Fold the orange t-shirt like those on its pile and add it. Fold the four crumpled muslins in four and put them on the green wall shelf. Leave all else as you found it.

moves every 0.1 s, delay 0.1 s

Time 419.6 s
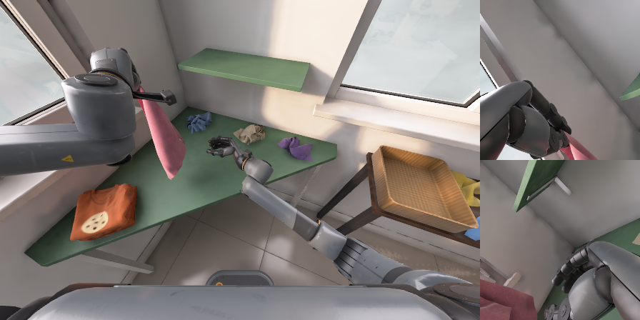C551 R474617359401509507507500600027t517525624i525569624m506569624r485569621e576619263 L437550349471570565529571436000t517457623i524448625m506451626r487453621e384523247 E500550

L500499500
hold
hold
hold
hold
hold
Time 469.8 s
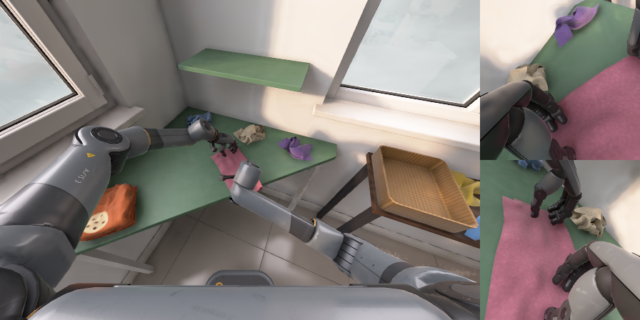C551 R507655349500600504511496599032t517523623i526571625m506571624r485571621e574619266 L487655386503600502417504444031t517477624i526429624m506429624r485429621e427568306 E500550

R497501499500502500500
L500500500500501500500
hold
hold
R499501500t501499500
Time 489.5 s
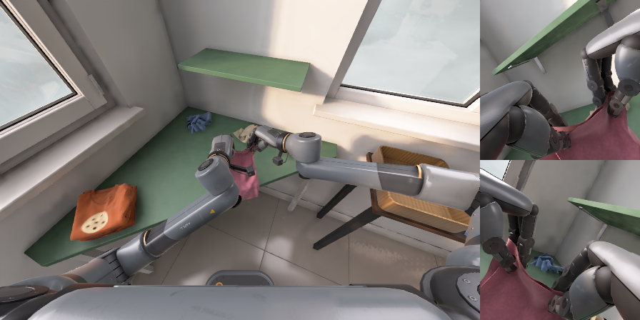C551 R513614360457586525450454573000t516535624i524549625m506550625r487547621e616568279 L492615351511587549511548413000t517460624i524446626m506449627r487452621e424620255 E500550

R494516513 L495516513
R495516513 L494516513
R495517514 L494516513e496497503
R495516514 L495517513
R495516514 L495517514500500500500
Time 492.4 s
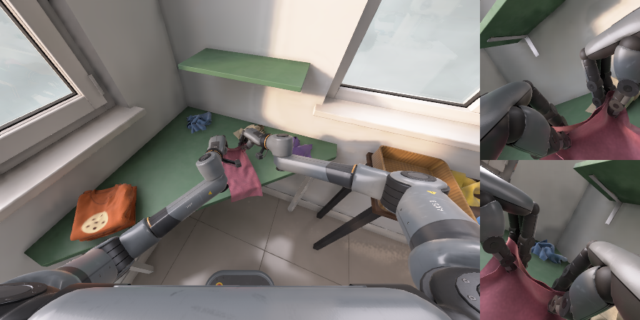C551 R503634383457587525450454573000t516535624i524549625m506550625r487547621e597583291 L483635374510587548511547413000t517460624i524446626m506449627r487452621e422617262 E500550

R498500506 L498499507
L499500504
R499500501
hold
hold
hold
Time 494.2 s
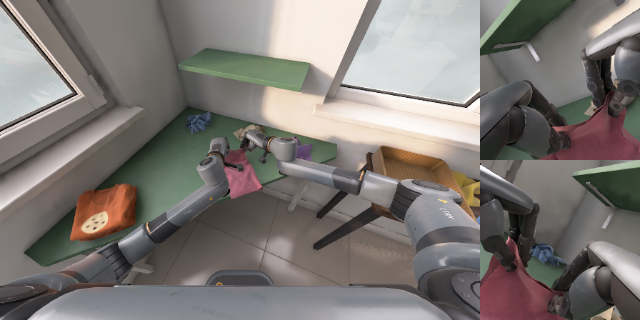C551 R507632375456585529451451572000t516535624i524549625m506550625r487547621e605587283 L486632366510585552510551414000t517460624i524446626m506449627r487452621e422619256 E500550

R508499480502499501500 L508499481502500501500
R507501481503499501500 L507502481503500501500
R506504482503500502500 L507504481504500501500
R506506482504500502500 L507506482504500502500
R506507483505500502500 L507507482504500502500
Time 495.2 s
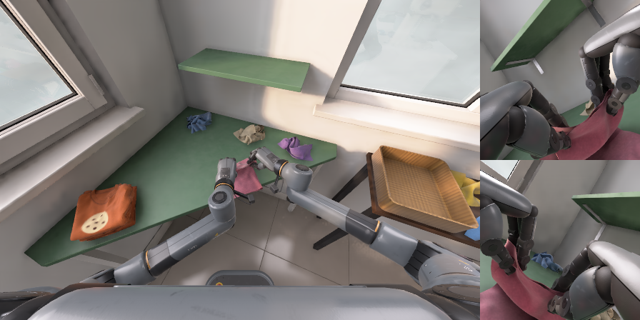C551 R515638356451577541454437563000t516535624i524549625m506550625r487547621e605607252 L494638346504577563506563423000t517460624i524446626m506449627r487452621e422622243 E500550

R506512487506500503500 L505513486506500502500
R506514487506500503500 L505514486506500502500
R506514487506500502500 L505514486506500503500
R505514486506501502500e473518468 L505514486506501503500
R506514486506501503500 L505514486506501502500
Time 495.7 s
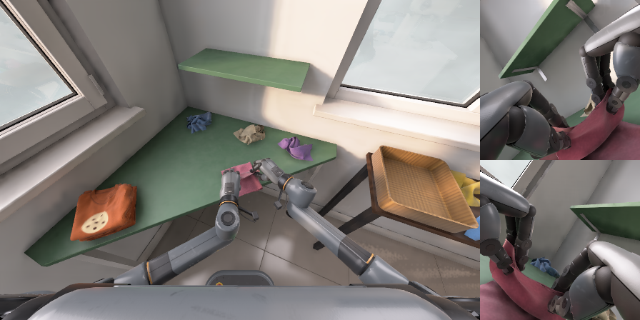C551 R518644348447570549457429556000t516535624i524549625m506550625r487547621e594618234 L497645339501570572503572430000t517460624i524446626m506449627r487452621e422622240 E500550

R506514486506500503500 L505514486506500502500
R506513487506500503500 L505513486506500503500
R505512488506500502500 L505512487506500503500
R505510489506500502500 L504510489506500502500
R504507492505500502500 L503507491505500502500
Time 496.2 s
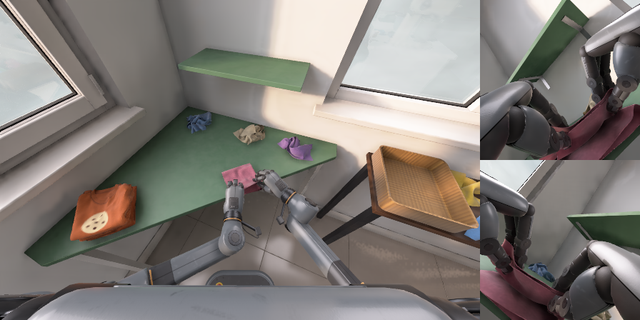C551 R520651341444561556461421547000t516535624i524549625m506549625r487547621e583622222 L500651332498561579499579439000t517460624i524446626m506449627r487452621e423623239 E500550

R503504494503500502500 L502504494503500501500
R501502497 L501502497
hold
hold
hold
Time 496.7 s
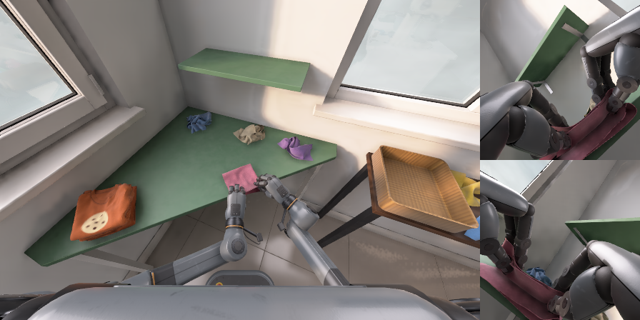C551 R521653339443558558463418544000t516535624i524549625m506549625r487547621e581623221 L500652330497558582498582442000t517460624i524446626m506449627r487452621e424623239 E500550

R501500499501500500500 L500500499501500501500
R501500498 L500501498
R501501498501500500500 L501501498
R501500498 L501500498501499501500
hold
R500500499
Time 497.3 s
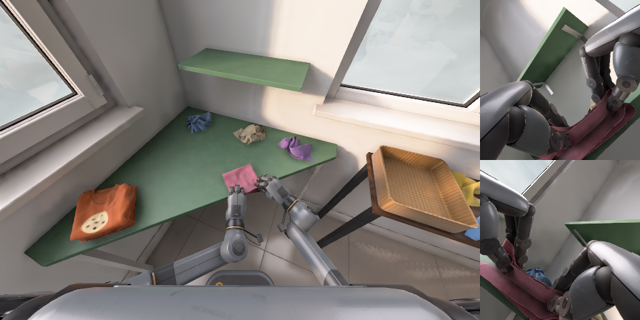C551 R522653338443557559463418543000t516535624i524549625m506549625r487547621e580622220 L501653329496556583497583444000t517460624i524446626m506449627r487452621e425623239 E500550

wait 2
Rt504531486m500492495r500501500 Lt504470486i498520491m500512493
R500499499t502518493i500495498m500503499r499509501 L499500499t502484493i499508496m500501497r499491502
R499499498501500501500t501491499i502521503m500523501r498525502 L500499498t500513500i502484501m500483500r498473503
R499499498t500471500i504538501m500535502r497534501 L500499497500500499500t500529501i503466500m500469500r497462501
R500498497t500464500i503536499m500534499r497532499 L501498496t500539500i503465499m500465499r497472499
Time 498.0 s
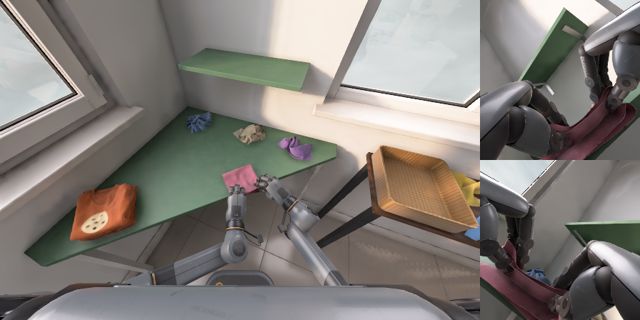C551 R521652338442556560464417542009t517535623i525559627m506562626r486563623e579623219 L501652329496556583497583444006t517462623i525439626m506440626r486435624e424623238 E500550

R501498496t500475500i502521498m500520498 L502498496t500528499i502480498m500478498r499487498
R502497495501501500500t500490499i501508498r499509498 L503497496501500501500i501493498m500490498r499493498
R502497494502501501500 L503497495502500501500t500504499
R501498493502500501500 L503497494502500501500i500499500
R501498493 L503498493502500501500
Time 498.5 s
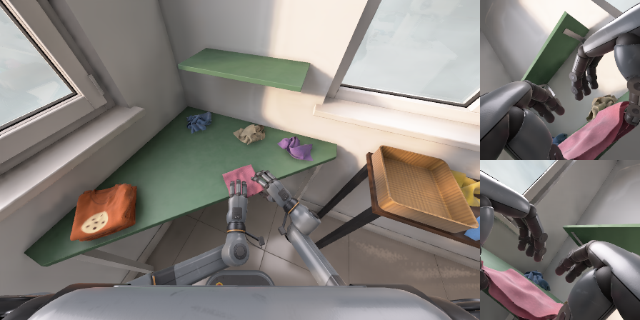C551 R522651335442554561465416541069t517504624i527589625m506589625r484589621e579622216 L502651326495555584497584445069t517496623i527411625m506411625r484411621e425623237 E500550

R502499494502500501500 L504499493
R502500493 L504501493501501500500
R502501493501500501500 L503501493502500500500
R502501493502500500500 L503501494502500501500
R502502494502500500500 L503501495501500501500
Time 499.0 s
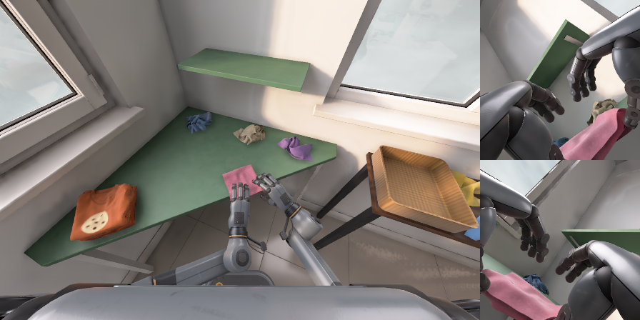C551 R523651331442552563466414539069t517504623i527589625m506589625r484589621e578621212 L504651323495552585496585448069t517496623i527411625m506411624r484411621e426624236 E500550

R501502495501500501500 L502502496501500501500
R501502497501500501500 L502503496502500501500
R501504498502500501500 L502504497
R500506498 L501506498502500500500
R500508498502500500500 L501507499
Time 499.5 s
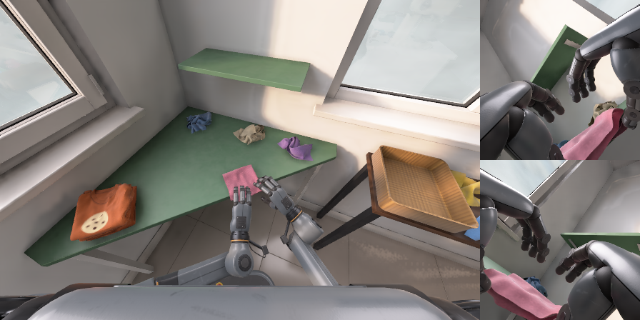C551 R524653329441549564467413536069t517504623i527589625m506589625r484589621e576621211 L505653321494550587495586450069t517496623i527411625m506411624r484411621e427624237 E500550

R500508499 L501508499501500501500
R499508499 L501508500
R499507501500499501500 L501507502
R498507503 L500506503
R498506505500500500500 L499506505
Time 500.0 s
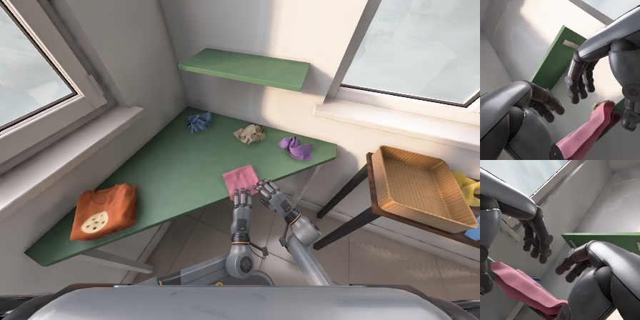C551 R523657329440547565467412534069t517504623i527589625m506589625r484589621e575622213 L505657321494548587494587451069t517496623i527411625m506411624r484411621e429625238 E500550

R497506505 L498506506
R498503503 L499504504
R499501501
L500500500
hold
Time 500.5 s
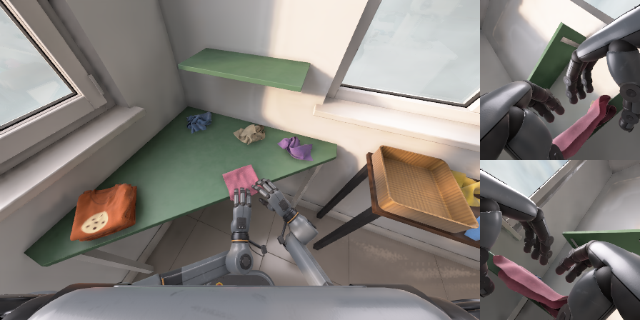C551 R522659331440547565467412534069t517504623i527589625m506589625r484589621e574623215 L505659323494548587494587451069t517496623i527411625m506411624r484411621e429625239 E500550

R500501501 L499500501
R498502506 L498501506
R496503512 L497503512501500500500
R495503514 L496503514
R495503513 L496502514
R495501512 L496501512
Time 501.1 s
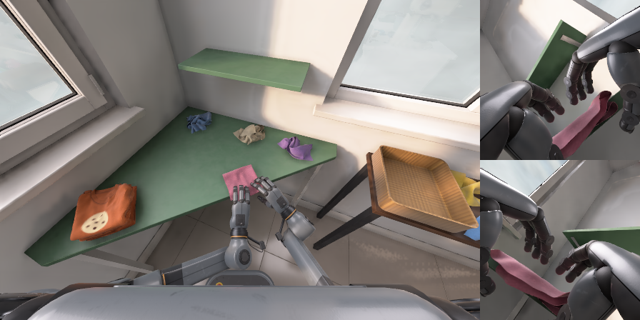C551 R521660335440547565467412534069t517504623i527589625m506589625r484589621e572625220 L503660327494547588494588452069t517496623i527411625m506411624r484411621e429624242 E500550

R496500511 L495500512
R496499511 L495500512
R496500511 L496499511
R497499509 L497499508
R498499505 L498499505
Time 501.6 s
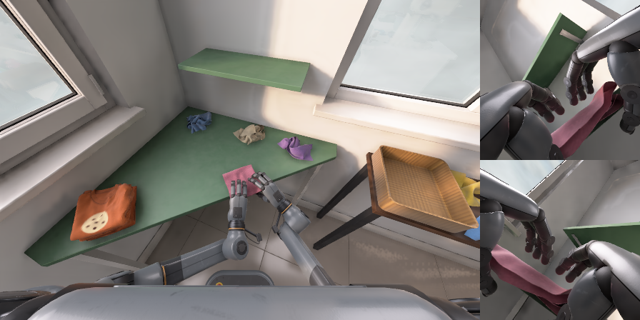C551 R518660342440547565467412534069t517504623i527589625m506589625r484589621e571626226 L501660334494548588494588452069t517496623i527411625m506411624r484411621e429624245 E500550

R500497501 L499497501
R501495498 L501495498
R501494497 L501494496
R501492497 L501493496
R501492497 L501492498
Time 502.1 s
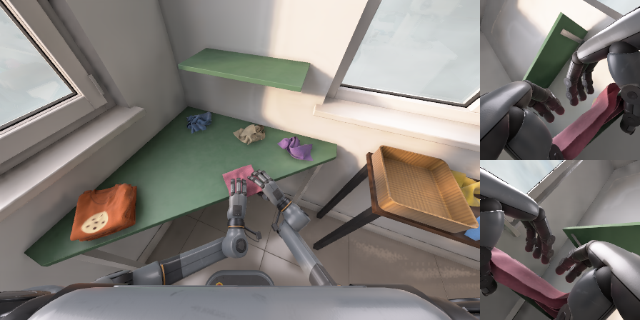C551 R518658342440548565467412534069t517504623i527589625m506589625r484589621e572625224 L501657334494548588494588452069t517496623i527411625m506411624r484411621e428624244 E500550

R501492498 L500492499
R500491499 L500492499
R500491500t500501500 L500492499
hold
L500498500
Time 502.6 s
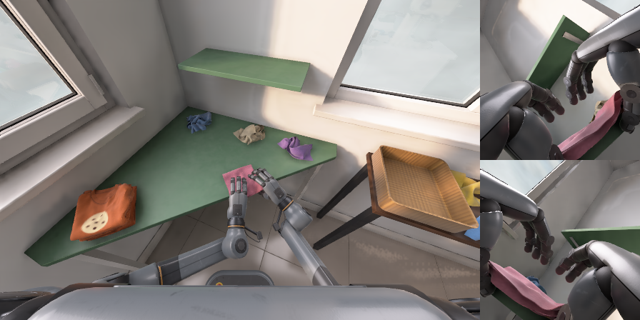C551 R519653341441548565467412534070t517503623i527589625m506589625r484589621e574625223 L501653333494548588494588452069t517496623i527411625m506411624r484411621e426623243 E500550

Rt500501500
hold
Rt500504500i500497500m500497500r500497500 Lt500495500i500502500m500503500r500502500
R500499499t500506500i499495500m500495500r500495500 L500500499t500493500i500504500m500505500r500504500
Rt500506500i499495500m500495500r500495500 Lt499493500m500505500r500504500
R501499498t500506500i499495500m500495500r500495500 L500500498t499494500i500504500m500505500r500505500
R501499498499499500500t500506500i500495500m500495500r500495500 L500500498t500495500i500504500m500505500r500505500
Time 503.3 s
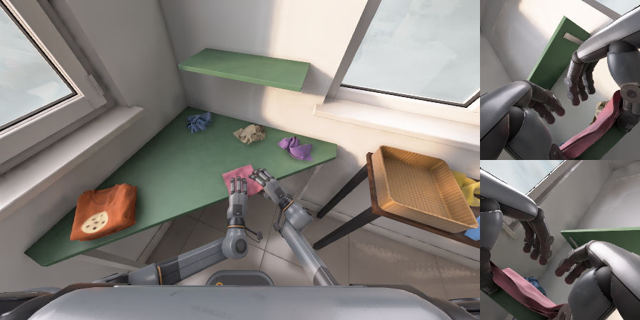C551 R519653341440548565467412534061t517507623i527584625m506585625r484584621e574625222 L501653333494548588494588452059t517491623i527414625m506415624r484415621e426623243 E500550

R501500499t500505500i500495500m500495500r500495500 L500500498t500495500i500504500m500505500r500505500
R501500499t500505500i500495500m500495500r500495500 Lt500496500i500505500m500505500r500505500
R501501498t500504500i500495500m500495500r500495500 L500500498t500496500i500505500m500505500r500505500
Rt500504500i500495500m500495500r500495500 Li500505500m500505500r500505500
R501501499t500504500i500495500m500495500r500495500 L500501498t500496500i500505500m500505500r500505500
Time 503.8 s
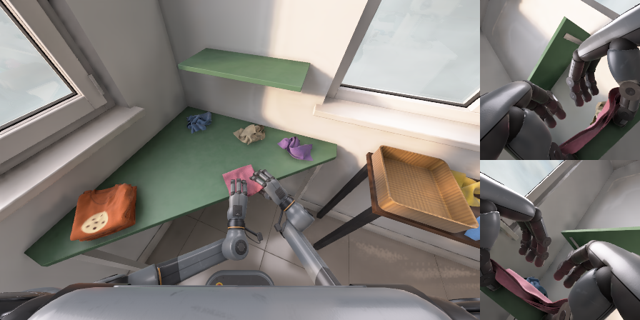C551 R519653340440548564467412535046t517515623i526577625m506577625r485577621e575624222 L501653331494548588494588452046t517484623i526421625m506423625r485422621e426623242 E500550

R501501499t500504500i500495500m500495500r500495500 Li500505500m500505500r500505500
R502501499t500504500i500495500m500495500r500495500 L500501498t500497500i499506500m500505500r501506500
R501501499t500504500i500495500m500495500r500495500 L500501498t500496500i499506500m500505500r501506500
R501501499t500504500i500495500m500495500r500495500 L499502498i499506500m500505500r501506500
R501501499t500504500i500495500m500495500r500495500 Lt500496500i499506500m500505500r501506500
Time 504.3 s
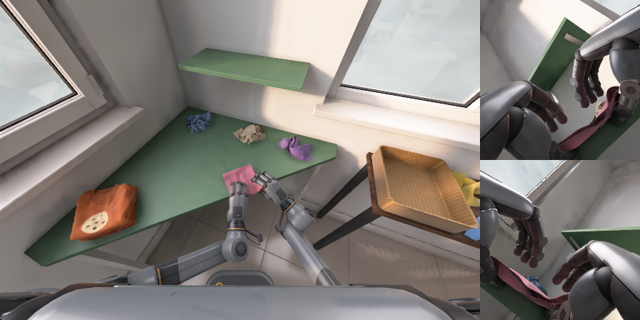C551 R520654339440548564467412535033t517520623i526569625m506569625r485569621e575624221 L501654331494547588494588452033t517480623i526430625m506431625r485431621e426623242 E500550

R501501499t500504500i500495500m500495500r500495500 L500501499t500496500i499506500m500505500r501506500
R501501499t500504500i500495500m500495500r500495500 L500501498t500496500i499506500m500505500r501506500
R501501499t500504500i500495500m500495500r500495500 L500501498t500496500i499506500m500505500r501506500
R501501499t500504500i500495500m500495500r500495500 L500501499t500496500i499506500m500505500r501506500
R501502499t500505500i500495500m500495500r500495500 L500502499t500496500i499506499m500505500r501506499
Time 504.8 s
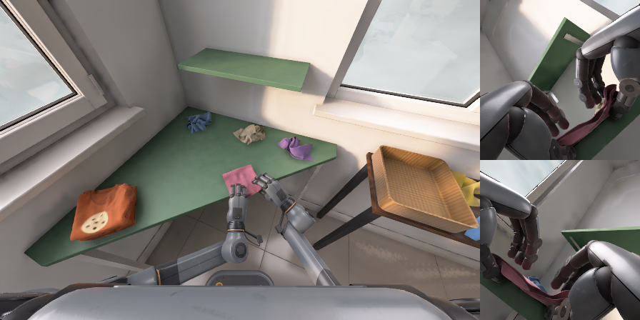C551 R520654339440548564467412535019t517526623i525562625m506561625r486561621e575624221 L501654330494548588494588452019t517474623i525439625m506439625r486440621e426623242 E500550

R501502499t500505500i500495500m500495500r500495500 L499502499t500496500i499507499m500505500r501506499
R501501499t500505500i499495500m500495500r500495500 L499501498t500496500i499506500m500505500r501506500
R501501499t499505500i499494500m500495500r500495500 L499501498t500495500m500505500
R501501499t499505500i499494500m500495500r500495500 L500502499t500495500i500505500m500505500r500505500
R501502500t500505500i499494499m500494500r500495500 L500502499t500495500i499506499m500505500r500504500
